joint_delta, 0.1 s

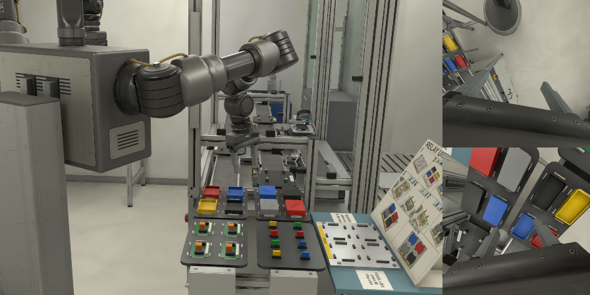R joints 104 20 -121 96 -67 3 93, 563 -211 135, 10 -10 -99, -94 31 -13, 72. L joints -19 142 49 127 -67 48 169, 375 292 437, 0 0 -100, 0 100 0, 110. Torso joints 935. Base. Camera -735 -925 598, 82 51 -26, 53 -84 2

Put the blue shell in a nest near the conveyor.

R440484539422499517696498 B500500500
